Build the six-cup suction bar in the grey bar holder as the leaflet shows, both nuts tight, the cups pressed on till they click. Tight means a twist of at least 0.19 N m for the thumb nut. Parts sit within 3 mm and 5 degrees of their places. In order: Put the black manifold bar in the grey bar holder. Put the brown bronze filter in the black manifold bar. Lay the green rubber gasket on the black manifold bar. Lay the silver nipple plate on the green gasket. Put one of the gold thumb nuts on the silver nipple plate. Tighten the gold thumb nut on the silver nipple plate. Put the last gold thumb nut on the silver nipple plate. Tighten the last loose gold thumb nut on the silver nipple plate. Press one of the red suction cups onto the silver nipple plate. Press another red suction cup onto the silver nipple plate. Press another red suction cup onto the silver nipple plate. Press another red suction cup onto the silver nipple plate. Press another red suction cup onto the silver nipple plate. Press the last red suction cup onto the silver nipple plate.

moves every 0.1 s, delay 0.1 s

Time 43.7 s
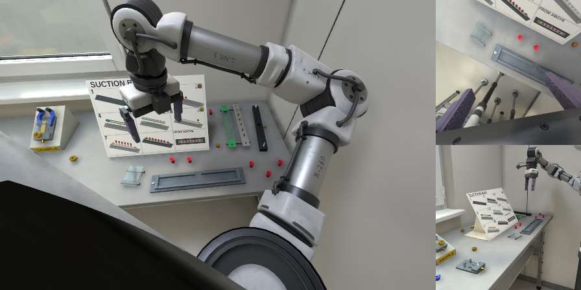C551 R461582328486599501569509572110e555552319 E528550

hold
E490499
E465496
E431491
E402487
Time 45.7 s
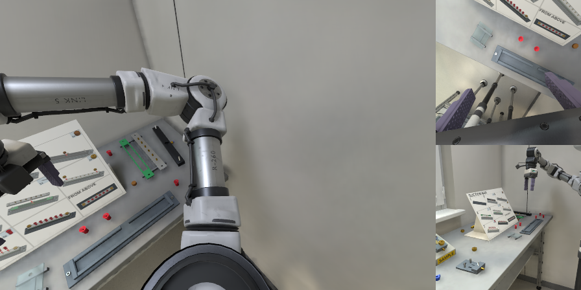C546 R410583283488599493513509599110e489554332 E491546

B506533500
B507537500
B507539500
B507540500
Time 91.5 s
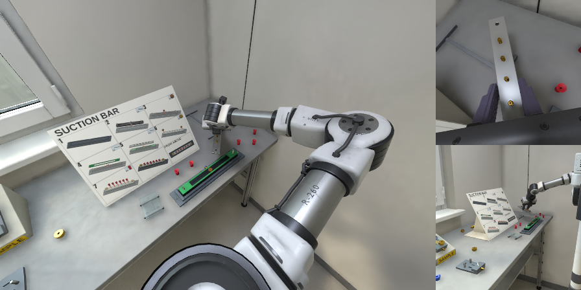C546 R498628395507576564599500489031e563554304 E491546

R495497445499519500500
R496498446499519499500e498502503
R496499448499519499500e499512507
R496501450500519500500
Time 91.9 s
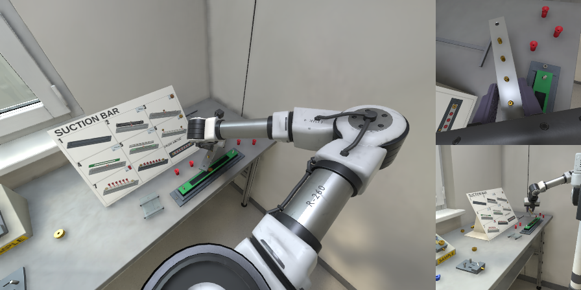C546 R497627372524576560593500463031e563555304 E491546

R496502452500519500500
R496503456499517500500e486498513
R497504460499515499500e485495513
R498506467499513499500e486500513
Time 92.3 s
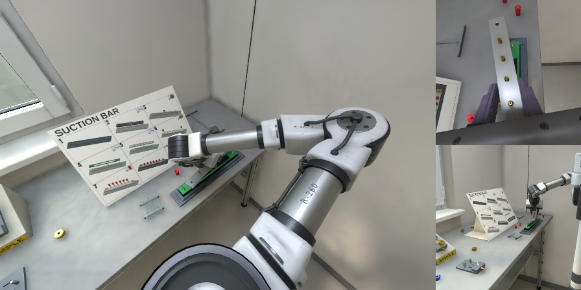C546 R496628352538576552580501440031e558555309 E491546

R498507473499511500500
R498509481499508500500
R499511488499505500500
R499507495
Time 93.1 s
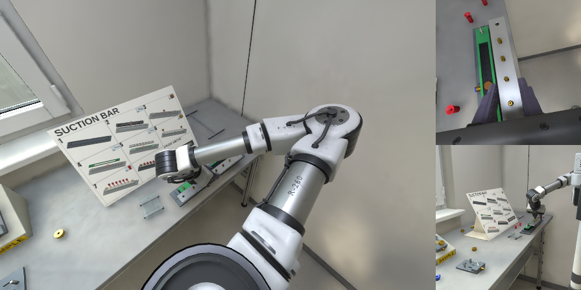C546 R496633342546577545570500428031e555558313 E491546

R496500514
R495501519
R496502519
R496502517
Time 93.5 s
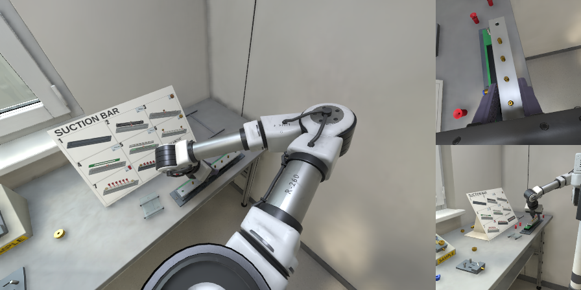C546 R494634349546577545570500428031e552559315 E491546

R497502514
R498502511
R498503507
R498502503
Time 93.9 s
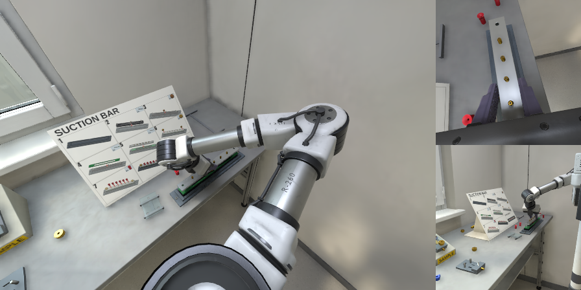C546 R493635353546577545570500428031e551560316 E491546

hold
hold
hold
R500501500
R500503500
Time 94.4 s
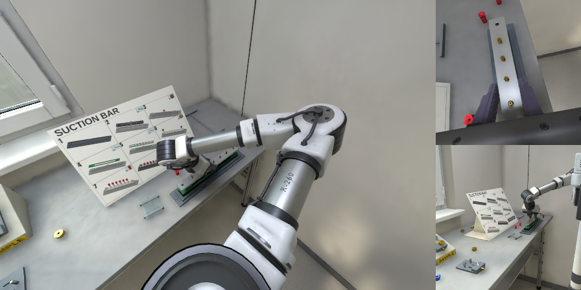C546 R492636354546577545570500428031e551561317 E491546

R500505500
R500505500
R500505500
R500505500
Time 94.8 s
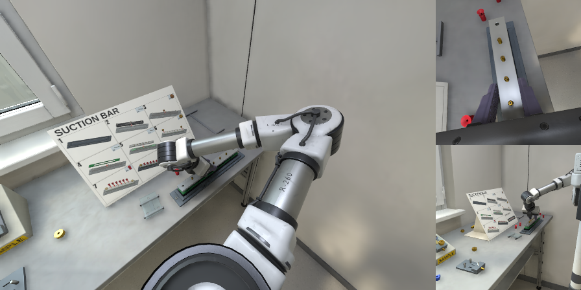C546 R493638354546577545570500428031e550562317 E491546

R500505500
R500505500
R500506499
R500506499
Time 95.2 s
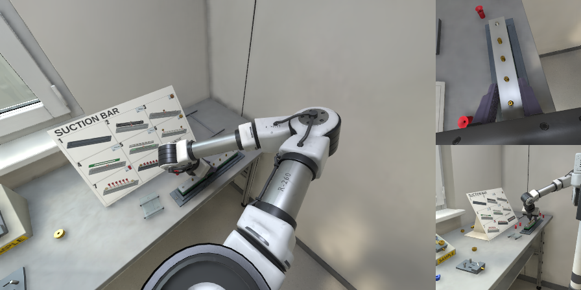C546 R493641354546577545570500428031e550563318 E491546

R500504500
R500504500
hold
R500500500
hold
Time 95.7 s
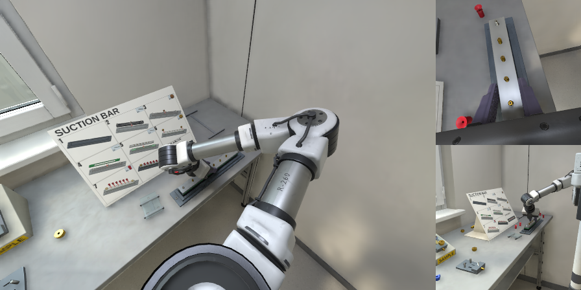C546 R493641354546577545570500428031e550564318 E491546

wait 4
R500501500500500500515
R500501500500500500511
hold
hold
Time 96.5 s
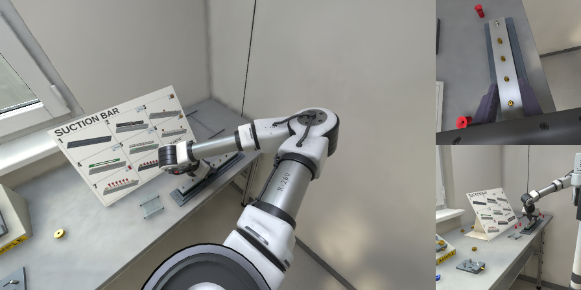C546 R493641354546576545570500428038e550564318 E491546

hold
hold
hold
hold
R500495500
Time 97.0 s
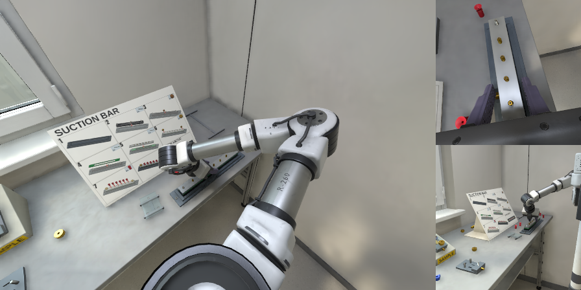C546 R493641354546577545570500428042e550564318 E491546

R500486500
R498480499499498500503
R494481498499494501500
R489484496498490502500
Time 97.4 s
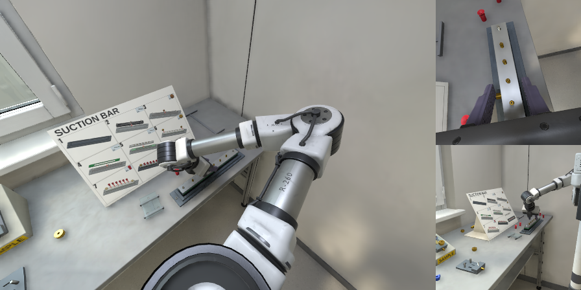C546 R492635353545577545571500430042e551560316 E491546

R484488494498485502500
R481492494497482502503
R480494493497482502496
R479495493496482502500
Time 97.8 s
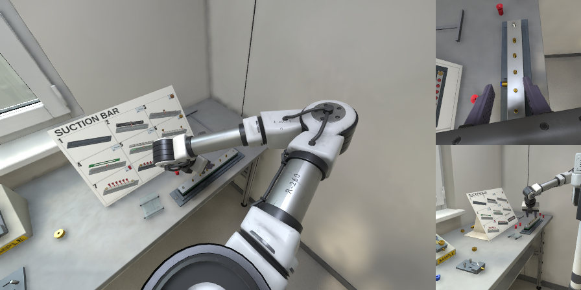C546 R485630351532580551585500447045e553556314 E491546

R479497492496481502500
R479498492496481502506
R480499491496481502500
R479499491496481502500
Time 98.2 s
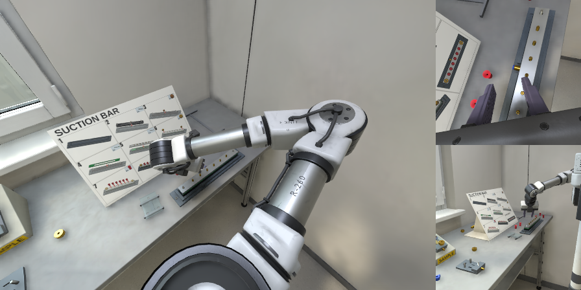C546 R475629347513584553597500476041e555556312 E491546

R479499491496481501500
R479499491497482501500
R479499490497482501500
R479499490496481500500
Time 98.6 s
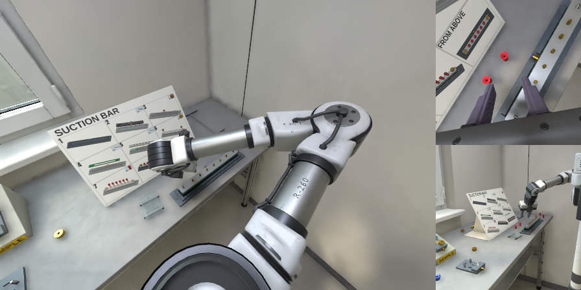C546 R467628343500586551600500500041e556557312 E491546

R479500490496481500500
R479500490496481500500
R479500489496481500500
R478500489497481499500e494497505
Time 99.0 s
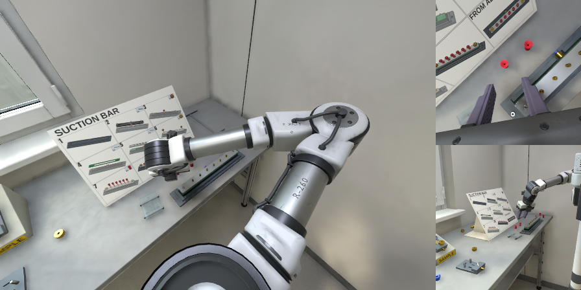C546 R459628339488589544596500528041e555557313 E491546

R478501489497481499500
R478501489497482499500
R478500488497482499500
R478500488497481498500
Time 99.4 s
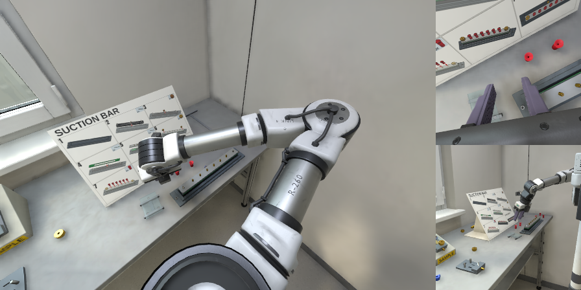C546 R449629334478591536585500553041e550557316 E491546

R477500488497481498500
R477501487498481499500
R476501487498481499500
R477501487498481498500
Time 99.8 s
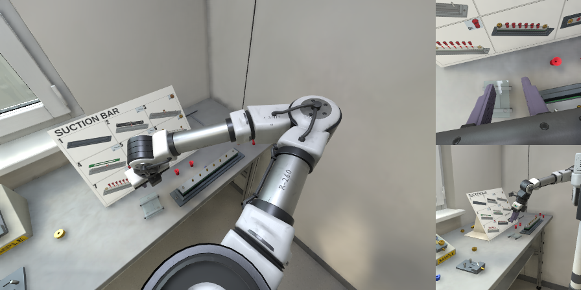C546 R440629328472593526567500574041e544558321 E491546

R476500487498481498500
R476500487498482498500
R477501487499482498500
R477501487499481498500
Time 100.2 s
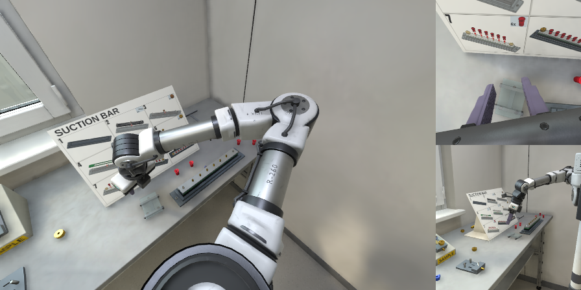C546 R430629322470594515544500590041e535559326 E491546

R477501487499481498500
R477501487499481498500
R478501488499481497500
R479500488500481497500
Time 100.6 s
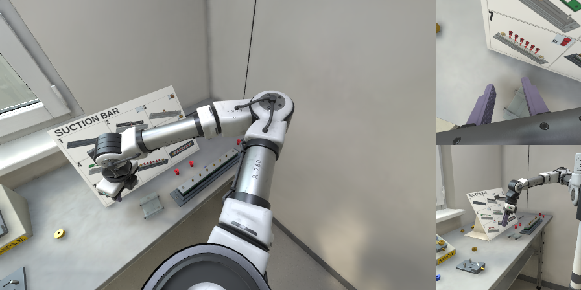C546 R420630316471595505517500599041e524561330 E491546

R479500488500481498500
R479500488500482498500
R480500489500482497500
R481500489500481497500
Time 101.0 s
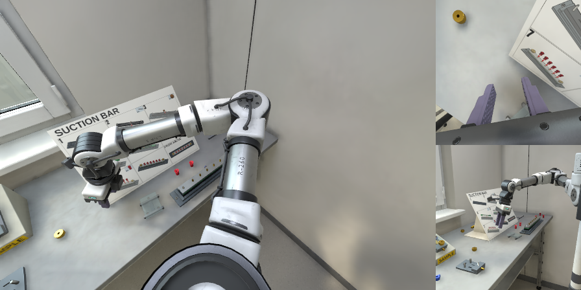C546 R411630311474597498490500599041e513562333 E491546

R482501490500481497500
R482500490501481497500
R482500490501481497500
R482500490501481497500
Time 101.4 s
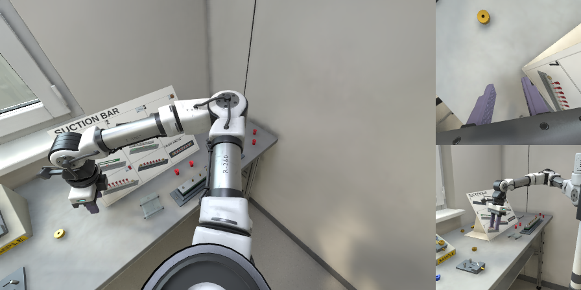C546 R404630306480598492462500593041e501564335 E491546

R482500491502482498500
R483500491502482498500
R484500491502481497500
R483500491502481497500
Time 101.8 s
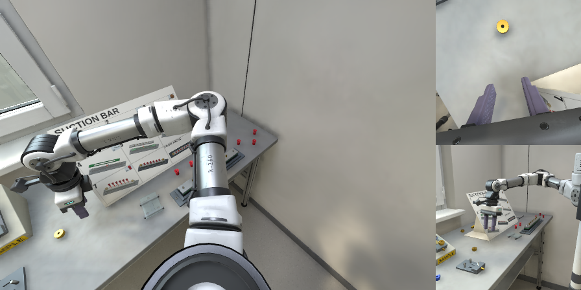C546 R396630302487599490438500579041e489564334 E491546

R483500492503482498500
R483500492503482498500
R484500492503481498500
R484500493503481498500
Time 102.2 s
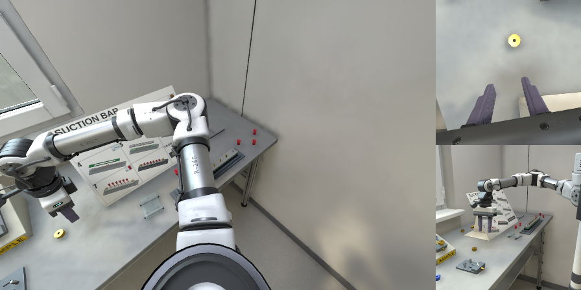C546 R389630299493599491419500559041e478565332 E491546

R484500493503482499500
R484500493503482499500
R484501493503481499500
R484502493503482499500
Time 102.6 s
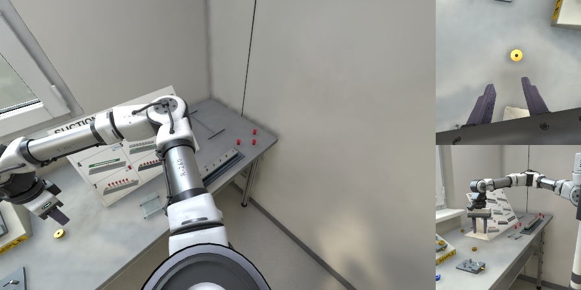C546 R382630295497600494406500535041e468565330 E491546

R485502493504483499500
R487502494503485499500
R489503496502488500500
R492504497502491500500
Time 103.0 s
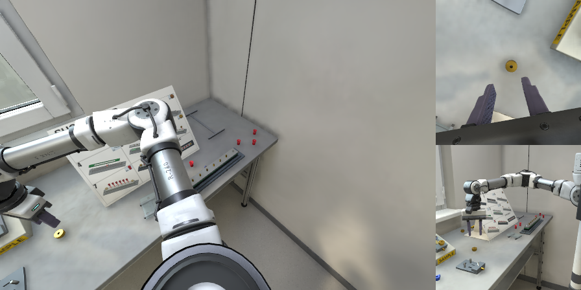C546 R377631293500600498401500511041e461566327 E491546

R494505497502493500500
R496504498501495500500
hold
R500501500
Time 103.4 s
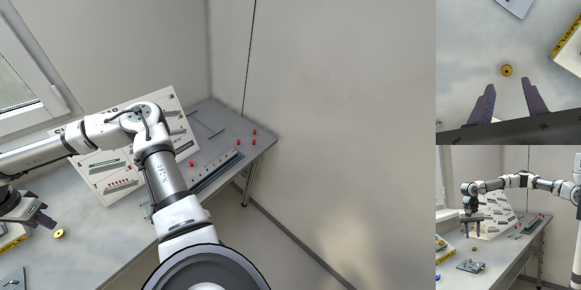C546 R374632292500600500400500502041e458566326 E491546

hold
R500500500
R500506499
R501518498
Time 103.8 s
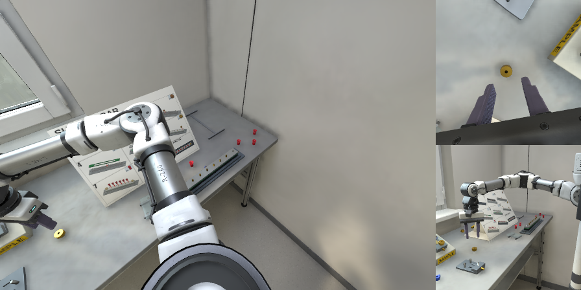C546 R374633291500600500400500502041e458567326 E491546

R502528497
R502530497
R501526498
R501520499
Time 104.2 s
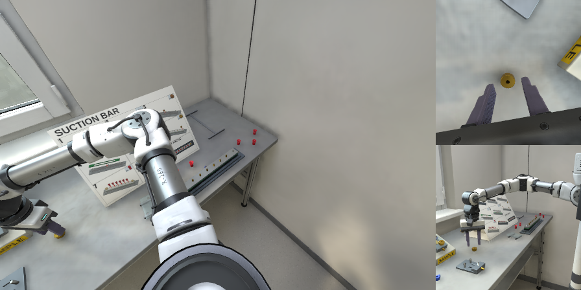C546 R375645290500600500400500502041e457572326 E491546

R500513500
R500507500
R500503500
hold
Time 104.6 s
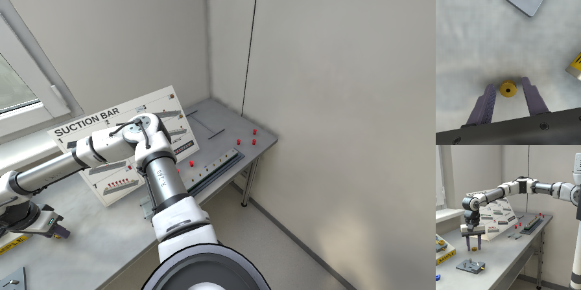C546 R375649290500600500400500502041e457574326 E491546

hold
R500500500500500500460
hold
hold
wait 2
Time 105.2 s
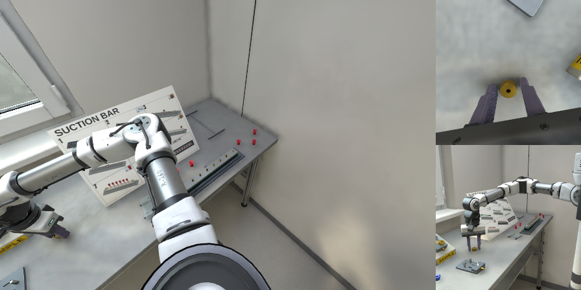C546 R375649290500600500400500502025e457574326 E491546

hold
hold
hold
R503490501500499500500
R507481503500498500500
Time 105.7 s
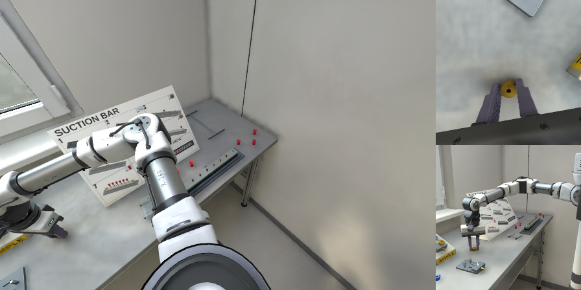C546 R376648290500600500400500501024e458574326 E491546

R520477507500495500500
R533480511500491500500
R544486516500487500500
R550493518500485499500
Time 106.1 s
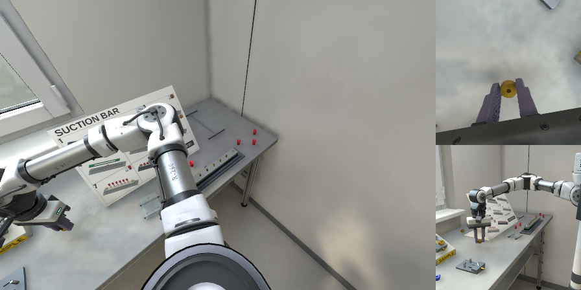C546 R388640295499600501401499489024e471568331 E491546

R552498519499485499500
R552501520499484499500
R551501521500483500500
R551500522500483500500
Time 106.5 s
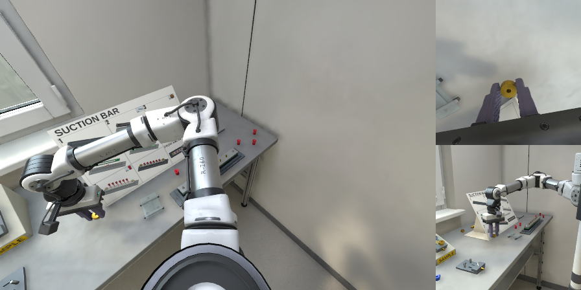C546 R409639304499600500406499466024e494567335 E491546

R551499523500482499500
R550497524500481499500
R549495524500482500500
R549493524500482500500
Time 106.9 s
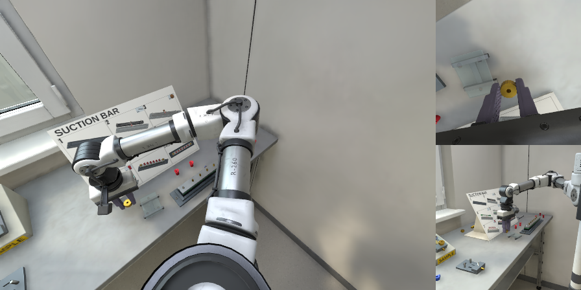C546 R433638316499600500420499440024e519566332 E491546

R549492523500482499500
R549491523500483499500
R546491521500485500500
R541492519500486500500
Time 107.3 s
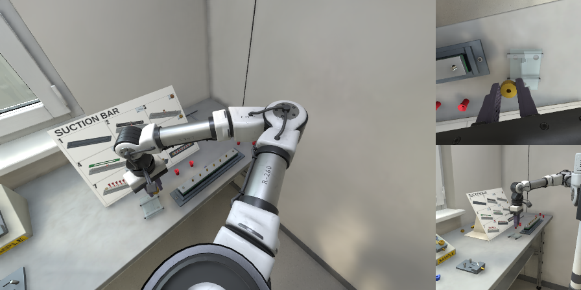C546 R451634325499600500435499424024e542565324 E491546

R535495515500488499500
R529498513500491499500
R521502509500493500500
R514504506500495500500
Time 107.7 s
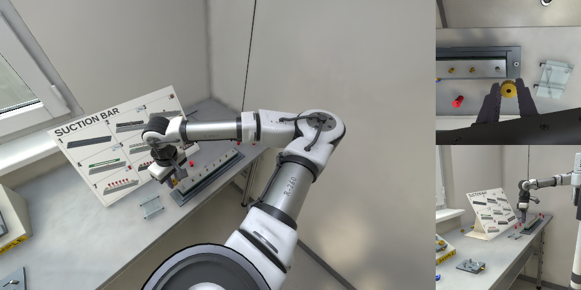C546 R463633331499600500447500415024e553565316 E491546

R507503503
hold
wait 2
R504501497
R508503494
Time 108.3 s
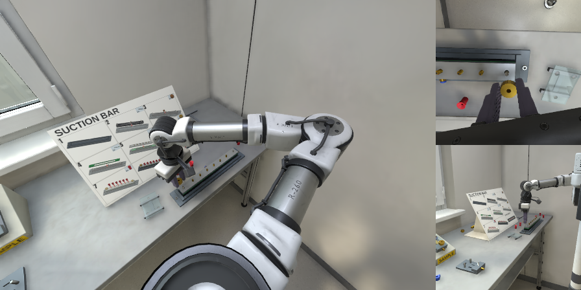C546 R466634331500600500448500414024e555565315 E491546

R508504494
R505505496
R502505498
R501504500
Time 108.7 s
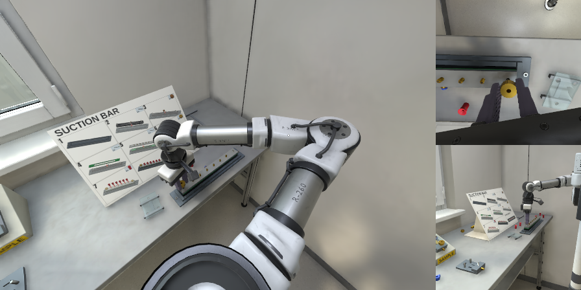C546 R468636329500600500448500414024e557566313 E491546

R501504500
R500504500
R500503500
R500503500
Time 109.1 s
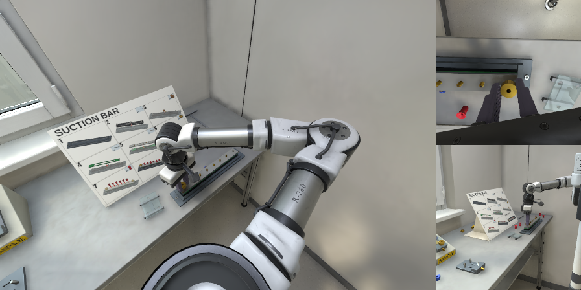C546 R468638329500600500448500414024e557567313 E491546

hold
hold
hold
R500501500
R500504500
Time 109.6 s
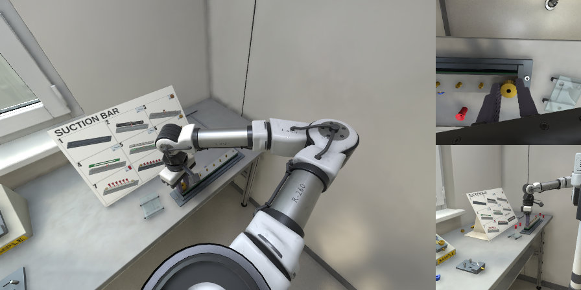C546 R468638329500600500448500414024e557567313 E491546

R500505500
R500500500
hold
hold
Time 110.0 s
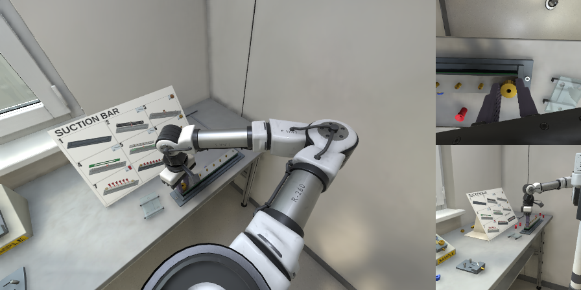C546 R468639329500600500448500414024e557568313 E491546

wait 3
R500497500
R500494500
R500491500
R500489500
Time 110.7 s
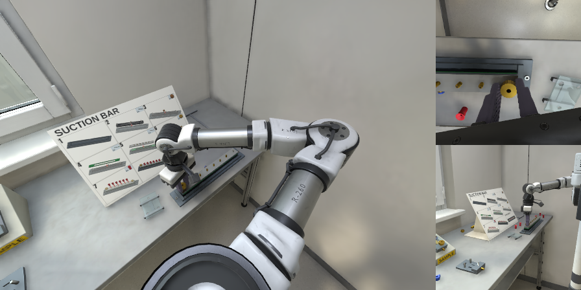C546 R468637329500600500448500414024e557566313 E491546

R500488500
R500487500
R498485500
R493482498500502500500
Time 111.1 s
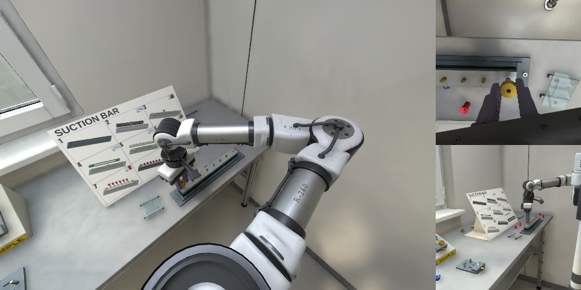C546 R468632329500600500448500414024e557564312 E491546

R481483492500505500500
R469487487500508500500
R460496483500510499500
R455504482500512500500
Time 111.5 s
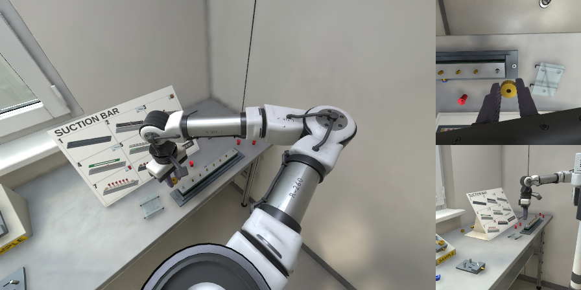C546 R459626325500600500441500419024e547559319 E491546

R453510481500513500500
R453511481500513500500
R453512481500513500500
R453512481500513501500
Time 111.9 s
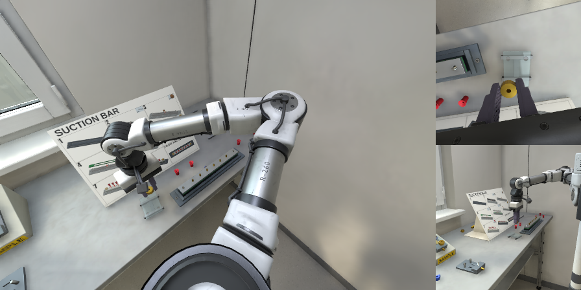C546 R439630317501600500427501432024e525559329 E491546

R453511481501514501500
R453511481501515500500
R452510481500515500500
R452509482500515501500
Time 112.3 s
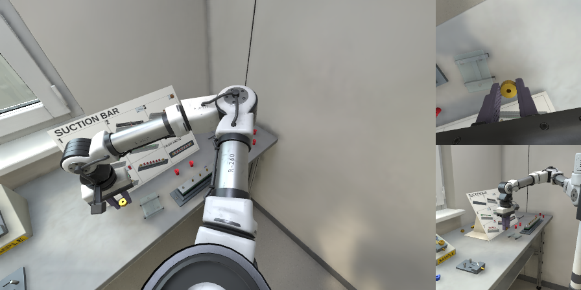C546 R419635308501600501414501449024e501560334 E491546

R453508482500516501500
R453508482500517500500
R452507482500517500500
R453507482501516501500
